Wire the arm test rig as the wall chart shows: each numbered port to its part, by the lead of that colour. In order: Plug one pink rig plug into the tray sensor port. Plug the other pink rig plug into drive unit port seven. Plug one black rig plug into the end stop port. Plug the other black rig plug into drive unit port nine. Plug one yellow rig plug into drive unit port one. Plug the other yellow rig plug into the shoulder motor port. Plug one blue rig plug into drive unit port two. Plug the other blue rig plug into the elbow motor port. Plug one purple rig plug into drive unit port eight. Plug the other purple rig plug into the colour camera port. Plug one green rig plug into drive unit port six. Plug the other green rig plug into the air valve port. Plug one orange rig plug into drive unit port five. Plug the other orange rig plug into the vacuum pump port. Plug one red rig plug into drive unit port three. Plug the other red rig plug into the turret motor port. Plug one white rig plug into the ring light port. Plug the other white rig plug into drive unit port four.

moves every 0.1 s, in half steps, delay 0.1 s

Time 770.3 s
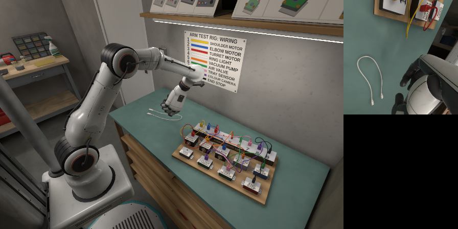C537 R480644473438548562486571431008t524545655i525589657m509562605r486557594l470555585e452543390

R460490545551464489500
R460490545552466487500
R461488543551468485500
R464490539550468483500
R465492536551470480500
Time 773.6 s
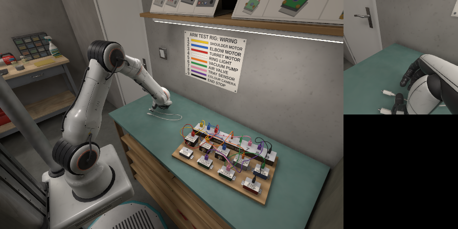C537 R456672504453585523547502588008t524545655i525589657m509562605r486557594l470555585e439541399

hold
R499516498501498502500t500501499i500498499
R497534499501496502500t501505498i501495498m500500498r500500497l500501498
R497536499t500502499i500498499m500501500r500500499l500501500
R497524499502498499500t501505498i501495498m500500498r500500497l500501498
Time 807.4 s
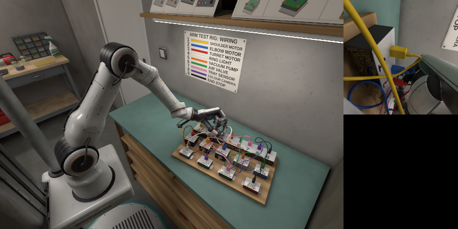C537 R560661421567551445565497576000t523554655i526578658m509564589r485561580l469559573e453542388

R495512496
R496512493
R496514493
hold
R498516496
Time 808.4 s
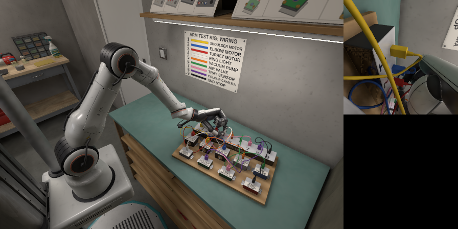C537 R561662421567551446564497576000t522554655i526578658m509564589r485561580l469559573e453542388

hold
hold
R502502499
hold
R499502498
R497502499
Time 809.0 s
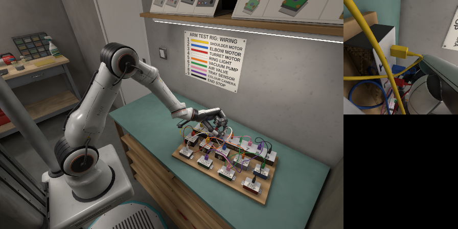C537 R561662421567551446564497576000t522553655i526578658m509564589r485561580l469559573e453542388

hold
hold
R497504499497500499500t504519490i504480488r500501499l500500499
R497504499496500497500t504517491i504483490
R496504500t504515492i503484491
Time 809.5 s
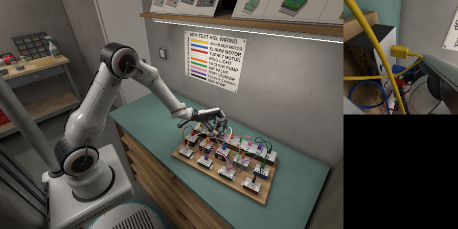C537 R561662421567550445564497576000t522554655i526578658m509564589r486561579l469559572e453542388

R496502500498500496500t504513493i503486492
R496502500t504512494i503487493
R496502500496500497500t503512494
R496504500t503511494i502488493
Rt502511495
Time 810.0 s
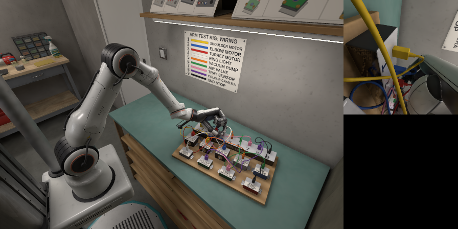C537 R561662421568548444565497576000t523553655i527578658m509564589r486561579l468559572e453543389

R496504500
Rt503510495i502489494
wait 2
Rt504516492i503484491m500500501r500499501l501500501
Rt505522488i505478486
Rt505523487
R497504499i505477485r500501499
R495506498
R495508498
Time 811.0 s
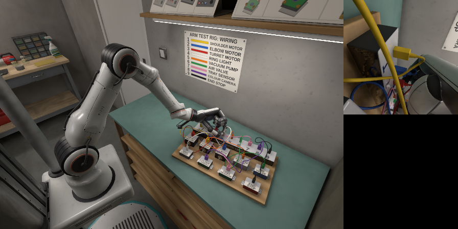C537 R560662421568548444564497576000t522553655i526578658m509564590r486561580l469559573e453543389

R494510497
hold
R495512498
hold
R495514498
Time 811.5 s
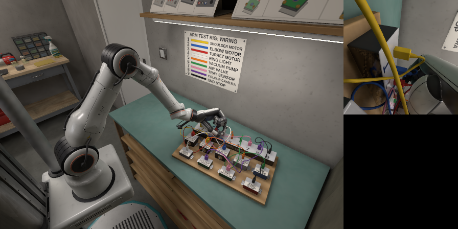C537 R560662421568548445565497576000t522554655i526578658m509564590r486561580l469559573e453543389

hold
R494514497
R495516494
hold
R495516496
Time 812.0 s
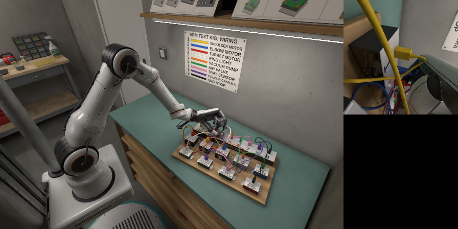C537 R560662421568548445564497576000t522554655i526578658m509564590r486561580l469559573e454543390

R496512497
R496512497
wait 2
R496504497t505520489i504480487r500499501
R499498498t504509495i502492493m500497505r499500504l501498505
R499498498t502496498i499506497m500498511r500495508l501497510
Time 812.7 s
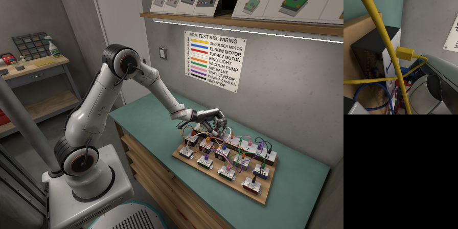C537 R560663421568549445565497576000t522554655i526578658m509564590r486561580l469559573e454544390

Rt501491500i498511499m500497512r500498507l501498507
Rt501490500i498512500m500500506
R497498499i499507501m500500506r500500503l500500502
R494494501t501498500i500502500m500501507r500500503
R489486506t500499500i500499500m500501507r500500503l500500502
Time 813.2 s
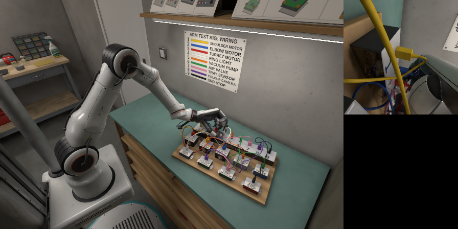C537 R560663421568548444564497576010t524544654i525590656m509561601r486558588l469556581e454543390

R485472510m500502506r500500503l501500502
R484458513t500501500
R485444510t500501500m500501500r500499502l501499501
R488438506m500500497
R488436506
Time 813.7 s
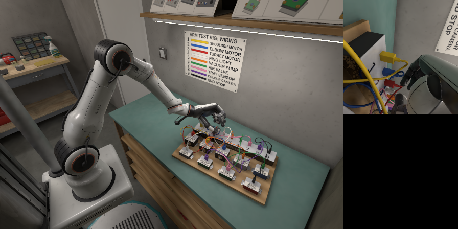C537 R557654424568547444564497577010t524544654i525589657m509562609r486558593l470556584e448538387

R488438506m500499498r500500501
R489444506
R491448505
R493458504
R495472503
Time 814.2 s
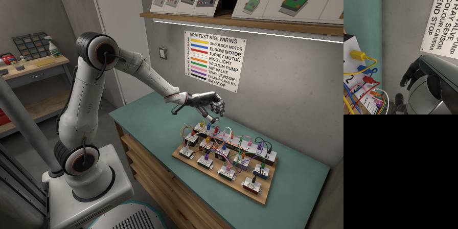C537 R554638426568547444564497577010t524544654i525589657m509562606r486557594l470555584e440531381

R498486501
R499494498
hold
hold
R487492505t499494500i499506500
R473484514t499488502i499511500
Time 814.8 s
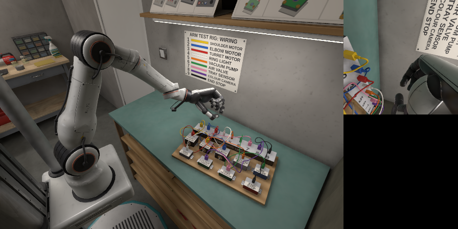C537 R554634427568547444564497576010t524544654i525589657m509561606r486557594l470555584e438530380

R459476521t496485508i497516508
R449474527t496486515i497517518
R441470533t499487518i499511518
R433470537t503482513i500514511
R428472540t501482507i500517504
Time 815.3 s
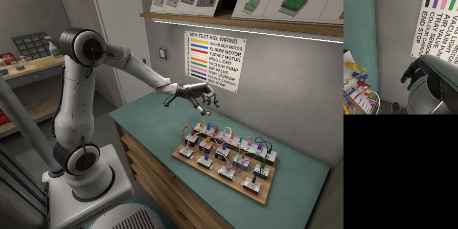C537 R542628434569547445564497577041t520524670i521611674m509561606r486557594l470555584e431528379

R426478541t501483502i500520502
R430484539t502483501i500518501
R437488535t503481500i500512501
R447490528t498482498i500513498
R456492523t497489498i500510498
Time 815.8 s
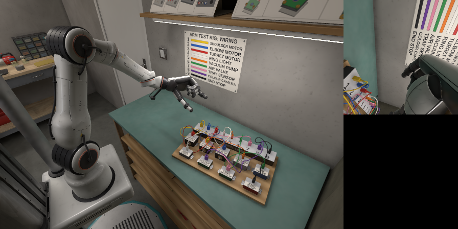C537 R523623445569547445564497577084t524495677i521639679m509561606r486557594l470555584e424526380

R470494516
R480496510
R490498503
hold
hold
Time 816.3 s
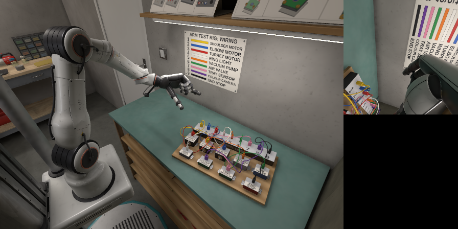C537 R515622449569547444564497577099t521484675i521647677m509561606r486557594l470555584e421526381

hold
hold
hold
hold
hold
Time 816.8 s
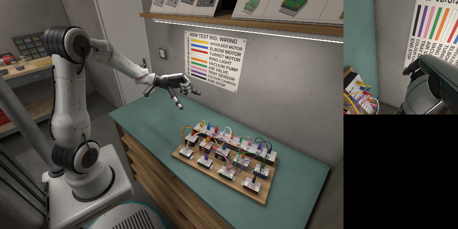C537 R515622449568547444564497576099t521484675i521647677m509561606r486557594l470555584e421526381

hold
hold
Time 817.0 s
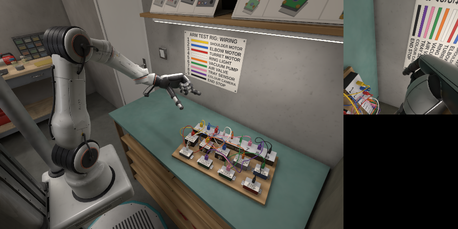C537 R515622449568547444564497576099t521484675i521647677m509561606r486557594l470555584e421526381

hold
hold
hold
hold
hold
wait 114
done
